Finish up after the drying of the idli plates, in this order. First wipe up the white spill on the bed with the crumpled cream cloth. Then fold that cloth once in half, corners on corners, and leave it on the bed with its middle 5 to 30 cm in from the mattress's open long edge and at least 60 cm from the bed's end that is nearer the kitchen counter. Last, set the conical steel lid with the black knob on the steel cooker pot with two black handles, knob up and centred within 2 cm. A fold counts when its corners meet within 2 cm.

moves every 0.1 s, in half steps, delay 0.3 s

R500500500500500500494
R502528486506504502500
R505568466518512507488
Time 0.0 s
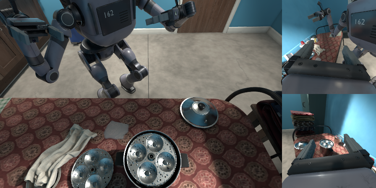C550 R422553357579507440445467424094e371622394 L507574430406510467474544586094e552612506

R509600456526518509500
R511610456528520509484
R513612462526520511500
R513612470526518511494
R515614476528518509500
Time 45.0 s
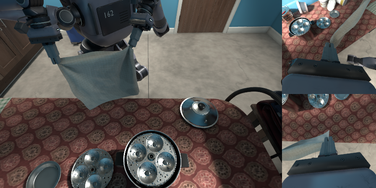C550 R412583366504596471401500486002e342543405 L486582391459567438429519567003e528600468

hold
hold
hold
hold
hold
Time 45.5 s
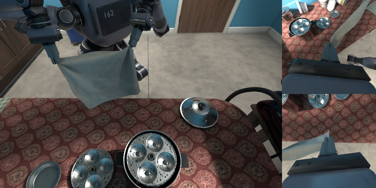C550 R412583366504596471401500486002e342543405 L486582391459567438429519567003e528600468

hold
hold
hold
Le522486509
L500498500e545468517
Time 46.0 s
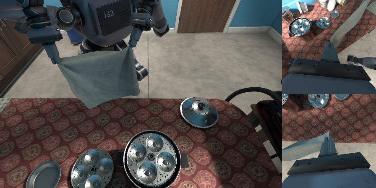C550 R412584366504596471401500486002e342543405 L486582391459567438429519567003e528600468

Le553454520
Le551452522
R500502500 L502502500e545452521
R500524486 L502524488e526478515
R499552470 L505550470e502512506
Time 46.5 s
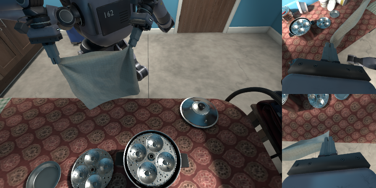C550 R412584366504596471401500486002e342543405 L486582391459567438429519567003e535595471

R499568458 L505568458500500500500e488530500
R499568456 L505570456e484530497
R502558448498500500500 L506560448500494506500
R506546438494500500500 L508546438500484514500
R508536430492500500500 L512536430499478522500
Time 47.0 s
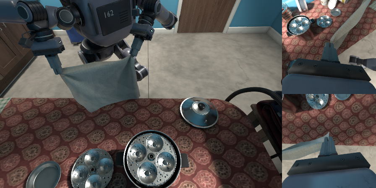C550 R411592361504596471401500486002e342546402 L487591386459567438429519567003e540592474

R510528426492500498500 L514530424499476524500
R510528424492500498500 L515528422499476524500
R510528424490500498500e519548467 L512526424497478522500
R508530428486498498500 L512528428491482516500
R508530432482496497500 L510530432488486510500
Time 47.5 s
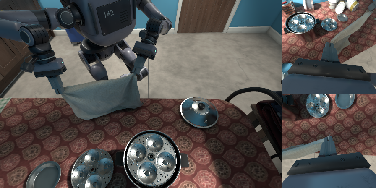C550 R413605342505594467401500486002e346554393 L490604367459561432417506555003e532598470

R508530434480494497500 L508532436486490508500e463492477
R510532440480494495500 L508534440488492508500e463482477
R507546462484494495500 L507548460490494504500e472492485
R502564488488498498500 L500564486e486512500
R500576508492500498500e492534502 L500576506e498530510
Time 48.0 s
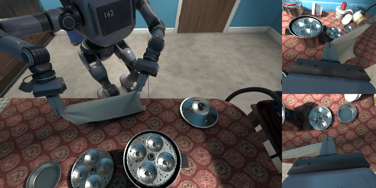C550 R415612326507590457401500483002e350562387 L492611351461551423411500545003e521598463

R499576518494500498500e492526504 L497578516
R497568530494498498500 L493570528504500498500
R491564544 L487564540506502496500
R484556554500496500500 L484558550510502496500
R482554561502496500500 L482556555512504494500
